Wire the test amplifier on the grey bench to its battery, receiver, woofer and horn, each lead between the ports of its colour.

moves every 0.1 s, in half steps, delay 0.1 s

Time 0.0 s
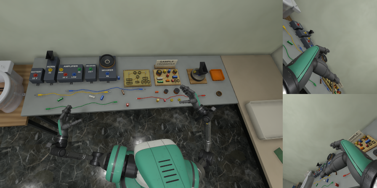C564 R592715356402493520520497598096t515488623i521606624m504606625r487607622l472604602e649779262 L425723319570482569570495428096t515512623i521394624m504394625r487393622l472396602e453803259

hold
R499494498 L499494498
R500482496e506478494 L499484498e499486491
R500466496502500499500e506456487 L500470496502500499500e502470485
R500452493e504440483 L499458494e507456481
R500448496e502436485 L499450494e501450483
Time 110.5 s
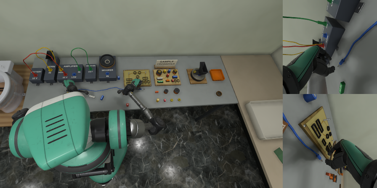C564 R530787405563577506498494600006t515532624i516562625m506544574r490540566l478539560e551741309 L381787393437577497510505401013t515473624i515433625m506457574r490459566l479461559e345742316

R515508498499502491500
hold
hold
L500500500
R500500500 L500502500
R504508502 L497510502500498500500
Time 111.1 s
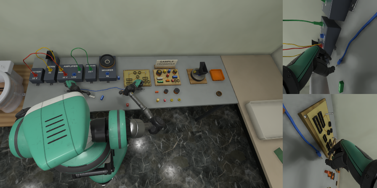C564 R533789404567574504499495600006t515531624i516562625m506544574r490540566l478539560e551740310 L382789392433574495511503401013t515473624i515433625m506457574r490459566l479461559e349744318

R508518502 L493518504500496500500
R508528502500502500500 L491526505500496500500e504500502
R508530502 L493530504
R506526501 L497528502500498500500
R502524499 L498524501
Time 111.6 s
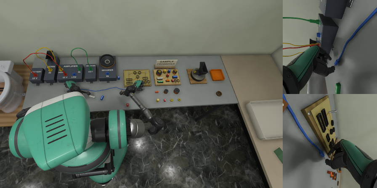C564 R535794405567574504500495600006t515531624i516562625m506544574r490540566l478539560e550742310 L380795393433574493513503401013t515473624i515433625m506457574r490459566l479461559e350745318

R500520500 L500520500
R500516500 L499518498
R500510500
hold
R500508500498500501500 Lt503501501
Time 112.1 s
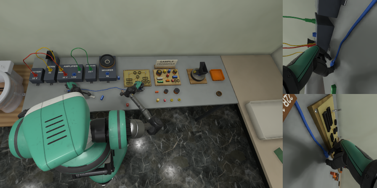C564 R535797405567574504500494600006t513532624i515562625m506544574r490540566l478539560e548743309 L380798393433574493514503401013t513472624i515433625m506457574r490459566l479461559e351745318

Rt503499500 Li500501500
R500506500t503497501i499503501 Lt504503501i500499500
R490502499t504497501 L503504498t505504501
R480496498i499504501 L510500496
R473496498t505497500 L510500496t506505501
R474498500 L505500497t506504500
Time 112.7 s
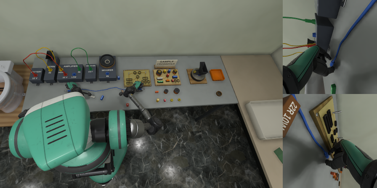C564 R532797405567574504500495600009t515529625i515564626m506544574r490540566l478539560e547744310 L381798393433574493514503401015t513474625i515432625m506457574r490459566l479461559e352746318

R477500500i500502500
R484500501t501503500i501496500 Lt503497500i500503500
R491502501t499505500i501494500 Lt501496500i500505500
Ri501493500 L500504500i500505500
Rt500505500i501493500 Lt501495500i500506500
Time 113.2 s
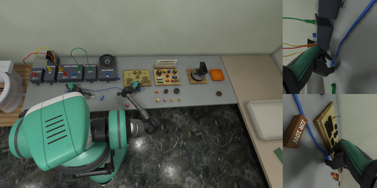C564 R528797404567574504500495600004t515532624i516559626m506544574r490540566l478539560e546746311 L382798393433574493514503401012t513473624i515436626m506457574r490459566l479461559e352746318

Rt500504500 Lt502495500i501506500
Rt501503499i501495498 Lt502495500i501506500
Rt501509497i501489495m500500498r500500498l501500498 Lt502495500i501507500
Rt502515495i503483493m500500497r500500497 Lt501495500i501508499
Rt502517494i503483493m500500497l501500497 L499502498t501495500i501509499
